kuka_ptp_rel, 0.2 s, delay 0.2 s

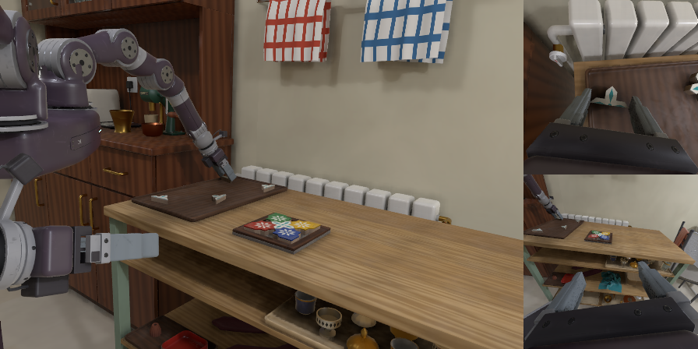R joints 84 72 -8 127 -125 -68 154, 247 -329 911, 70 66 -26, 71 -64 28, 94. L joints 52 73 27 39 63 17 96, 495 644 782, 53 26 -81, 43 -90 0, 68. Torso joints 733. Base. Camera 324 -826 1120, 20 95 -22, 98 -20 4

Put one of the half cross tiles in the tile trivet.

L: PTP_REL {A1 -0.10, A2 -2.19, A3 0.66, A4 1.51, A5 -0.02, A6 -0.06, A7 0.11}
L: GRIP(57.2)
